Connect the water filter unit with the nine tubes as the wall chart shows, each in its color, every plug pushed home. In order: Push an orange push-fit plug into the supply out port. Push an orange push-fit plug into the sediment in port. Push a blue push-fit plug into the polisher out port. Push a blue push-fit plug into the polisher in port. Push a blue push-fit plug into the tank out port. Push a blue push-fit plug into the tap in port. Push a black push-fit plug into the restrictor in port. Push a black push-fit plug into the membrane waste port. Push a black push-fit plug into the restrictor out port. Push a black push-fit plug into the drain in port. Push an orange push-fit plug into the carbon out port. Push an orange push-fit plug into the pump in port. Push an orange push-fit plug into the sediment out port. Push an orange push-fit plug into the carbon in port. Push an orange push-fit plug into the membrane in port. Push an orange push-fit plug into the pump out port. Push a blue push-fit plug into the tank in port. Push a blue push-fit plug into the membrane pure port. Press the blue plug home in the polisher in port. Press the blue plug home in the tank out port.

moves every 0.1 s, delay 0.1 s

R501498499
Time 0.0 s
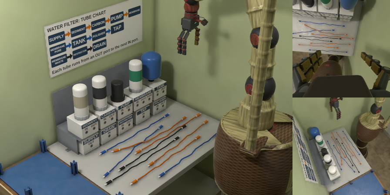C530 R556734784500600500558500582132e609624702

R501500499
R501504499e498507503
R501510499e498513503
R501515498e498518502
R501519499e498521503
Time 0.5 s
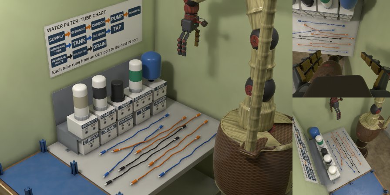C530 R556737784500600500558500582132e609627702

R501524499e497523504
R501525499e497523504
R500521499e497522503
R501519499e498522503
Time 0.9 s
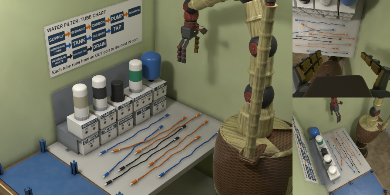C530 R556747784500600500558500582132e609636703

R501519499e498522502
R501520498e498522503
R501519499e498522503
R501519499e498522503
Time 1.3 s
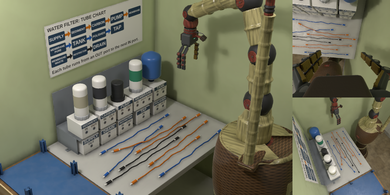C530 R556756784500600500558500582132e609645703

R501520499e498522503
R501519499e498522502
R501519499e498522502
R501519499e498522502
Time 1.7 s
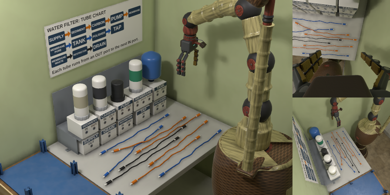C530 R556765784500600500558500582132e609654703

R500519499e498522503
R500519499e498522503
R501519499e498522503
R501520499e498522503
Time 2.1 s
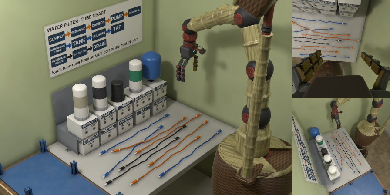C530 R556774784500600500558500582132e609663703

R501519499e498522502
R501518499e498522502
R501514499e499521501
R501510499e499517501
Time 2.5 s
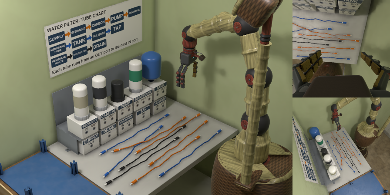C530 R556783784500600500558500582132e609671703

R501504499e499510502
hold
hold
hold
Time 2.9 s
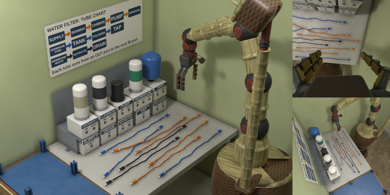C530 R556785784500600500558500582132e609676702

hold
R499500498500500500495
R492502494500497501500
R482505488501494501485
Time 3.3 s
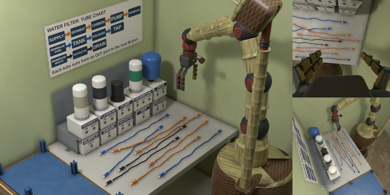C530 R556786784500600500558500582132e609676702

R471508481501491501500
R461511475501488502473
R455513472501486503500
R452514470501485503467
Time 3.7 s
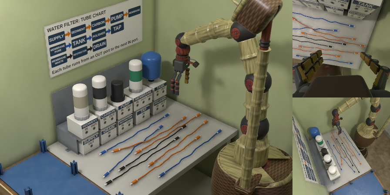C530 R544789777498600501547500588126e606676701

R451515469501485503500
R451515469500485503471
R451515469500484503500
R451515470500484504478
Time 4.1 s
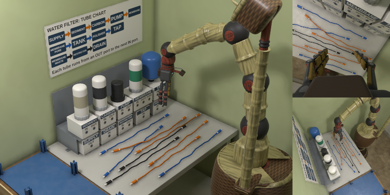C530 R523796764495600502527499596091e598679701

R451516470500485504500
R452516470500485504485
R452518471499484504500
R453520471499484503479
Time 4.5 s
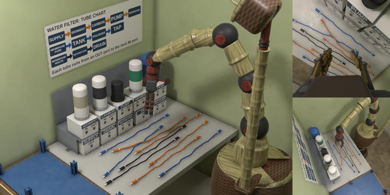C530 R502803751491600501504499600066e586683702

R453522472499485503500
R453523472499485504483
R455524472499484504500
R456525473499484504482
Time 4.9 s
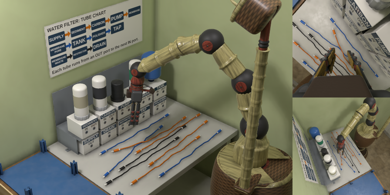C530 R481813739488599498482500598042e572690702

R459525476499486504500
R464523479499488503494
R474517484499490503500
R483510489499493503500
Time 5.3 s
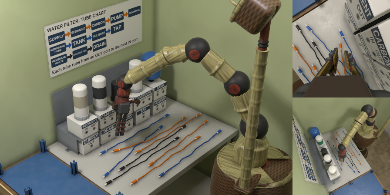C530 R464824728486599494462500592020e558700701

R493503495
R499500499
hold
hold
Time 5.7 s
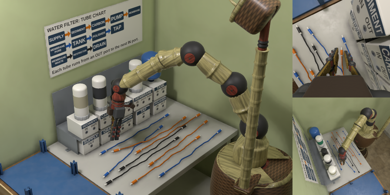C530 R459828725485598492456500590020e555702701

hold
hold
R502497501
R503496501
hold
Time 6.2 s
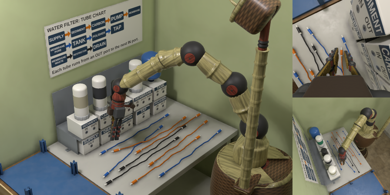C530 R459828725484598492456500590020e555703701

hold
hold
R504507502500499500500
R508516503
R512525505500499500500
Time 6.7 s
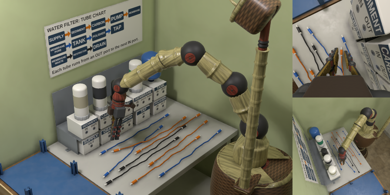C530 R459828725484598492456500590020e555703701

R513528506500499500500
R512529505
R509526504
R505520502
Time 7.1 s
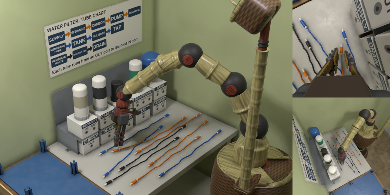C530 R464840727485599492455500589020e552707704

R502514501
R502510500
R502508500
hold
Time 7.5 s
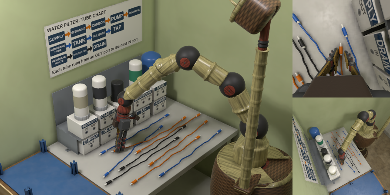C530 R465848728485599492455500589020e550710705

R501500500
hold
R501500500500499500480
hold
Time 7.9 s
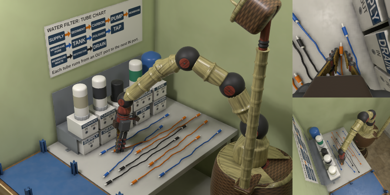C530 R465849728485599492455500589020e549711706

hold
hold
hold
R501500501501500501500
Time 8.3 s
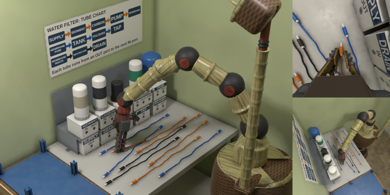C530 R465849728486599492454501589018e549711706

hold
hold
hold
hold
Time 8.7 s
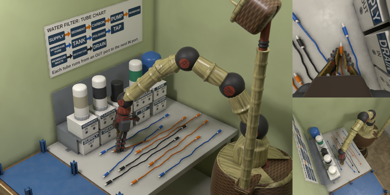C530 R465849728485599492454500589013e549711705

hold
hold
hold
hold
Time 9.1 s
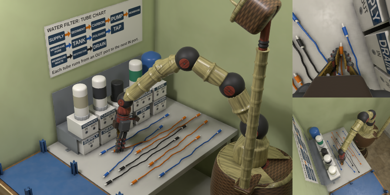C530 R465849728485599492454500589012e549711705

R500491499500503501500
R499481498500506501500
R496472494500515500500
R494471490500523500500
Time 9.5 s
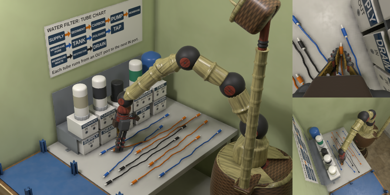C530 R464846727484598493458500591012e551709704

R490474487500529500500
R488479484500532500500
R486486483500533500500
R485492482500533500500
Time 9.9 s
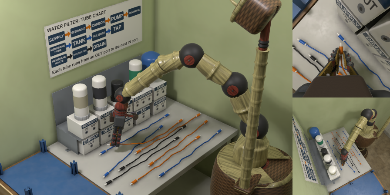C530 R460836722483598499496500600012e553704698

R484497481500533500500
R482500482500533500500
R479506486500532500500
R477511492500529501500
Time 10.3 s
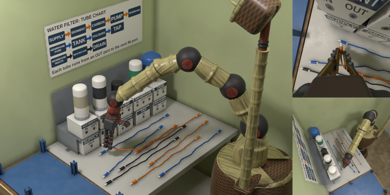C530 R452835714485599508543499590012e549706692

R479514501500520501500
R483512507500510501500
R491506507500504501500
hold
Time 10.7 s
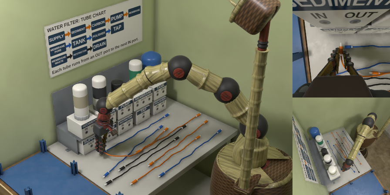C530 R443841713488599512568499574012e540715691

hold
hold
hold
hold
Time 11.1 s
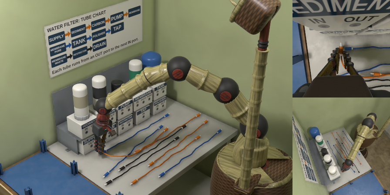C530 R442841714487598512569500573012e539716691

hold
R501498501
hold
R501498500
hold
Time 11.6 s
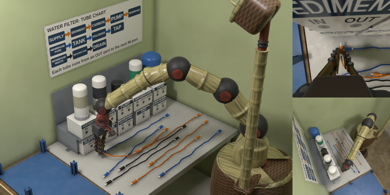C530 R442841714488598512568500573012e539716691

hold
R497498505
R492499510
R490499512499500500500
R492499510
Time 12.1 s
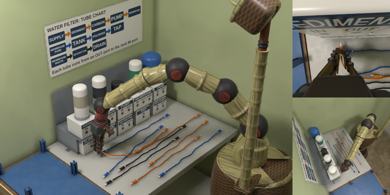C530 R439842717488599512568500573012e538718692

R493497508
R493497507501500501500
R492497508502500502500
R489496511503500503500
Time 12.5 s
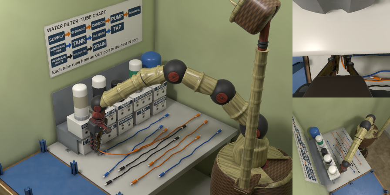C530 R436842720488599512568500573012e536721694

R486495514503500504500
R485494515503500505500
R485494515503500506500
R488494512
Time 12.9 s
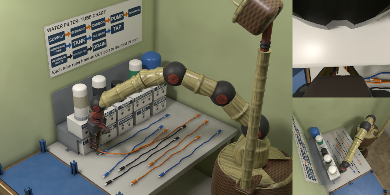C530 R435842721487598513568499573012e534724695

R493495507502500503500
R498496502500500502500
R502497499500500501500
R505498497499500500500
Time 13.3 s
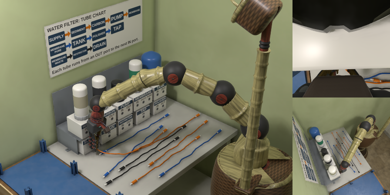C530 R435842721487598512568500573012e534723695

R505498497
R505498497
hold
hold
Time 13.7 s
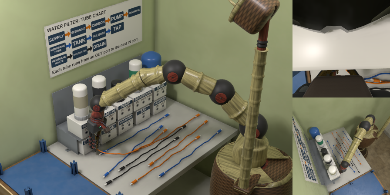C530 R435842721487598512568500573012e535722695

R505498497500501499510
R505498497500500499508
hold
hold
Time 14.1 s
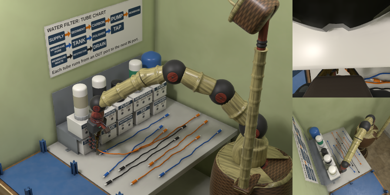C530 R435842721487598513568500573012e535721694

hold
hold
R503494499499501500500
R508485496
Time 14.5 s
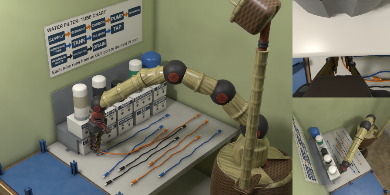C530 R436842720488598512568500573020e535721694

R518476497500503500500
R530471502500508500500
R541476512500514500500
R548486525500520500500
